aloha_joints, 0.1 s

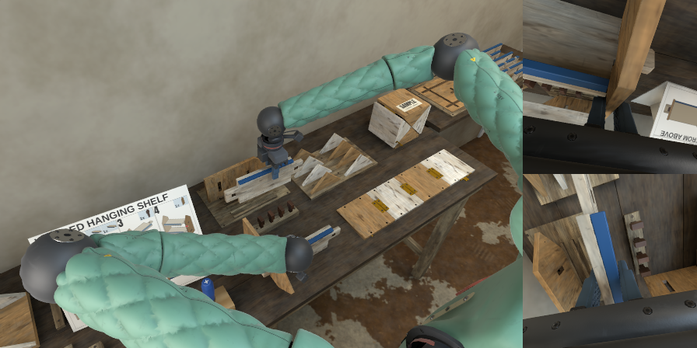R joints 97 28 -113 96 94 -70 -20, 800 -54 175, 1 0 -100, -100 6 -1, 25. L joints 94 35 -130 134 -156 77 -61, 604 101 104, 64 -1 -76, 1 100 -1, 12. Torso joints 780. Base. Camera 97 416 1045, 59 -36 -72, -54 -84 -3
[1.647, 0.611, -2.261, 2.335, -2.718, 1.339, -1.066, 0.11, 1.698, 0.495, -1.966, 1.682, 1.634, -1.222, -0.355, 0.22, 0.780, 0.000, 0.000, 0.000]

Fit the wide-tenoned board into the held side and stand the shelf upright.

[1.646, 0.611, -2.261, 2.335, -2.720, 1.340, -1.065, 0.00, 1.711, 0.565, -1.980, 1.823, 1.599, -1.218, -0.229, 0.00, 0.780, 0.000, 0.000, 0.000]
